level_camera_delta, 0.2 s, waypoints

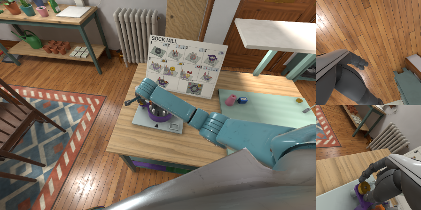R -86 572 438, 0 100 -1, -30 1 95, 3, tips 1 33 124, 30 58 125, 6 45 69. L -248 787 -492, 15 25 -96, 18 -96 -22, 96, tips 15 12 123, 21 -106 124, 4 -106 125. Base. Head -21 54. Camera 1427, 0 81 59, 100 0 0

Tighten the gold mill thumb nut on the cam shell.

R500500500500500500497t508505500i495493498m500500499
